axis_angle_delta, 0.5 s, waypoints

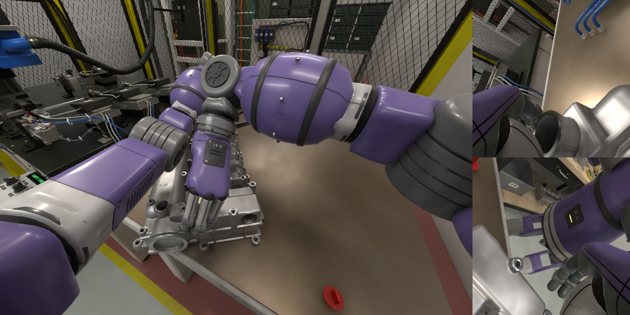R 309 178 1016, -21 38 -90, -82 -57 -5, 64, tips 15 7 124, 21 86 126, 4 87 125, -12 87 121. L 686 440 995, -20 28 -94, -82 -58 0, 88, tips 15 6 124, 21 -96 127, 4 -99 126, -12 -100 121. Base. Head 26 39. Camera 176 37 1280, 70 34 -63, 43 -90 0

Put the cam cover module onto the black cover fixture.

right position: -0.1 0.2 -4.2; rotation: -0.63 -0.25 -0.74 0.2; gripper: 6.4; thumb: 0.0 0.0 0.0; index: 0.0 0.0 0.0; middle: 0.0 0.0 0.0; ring: 0.0 0.0 0.0
left position: 0.0 0.0 -2.8; rotation: -1.00 -0.08 0.02 0.3; gripper: 8.8; thumb: 0.0 0.0 0.0; index: 0.0 -0.4 -0.2; middle: 0.0 0.0 0.0; ring: 0.0 -0.1 0.0
base: 0.0 0.0 0.0
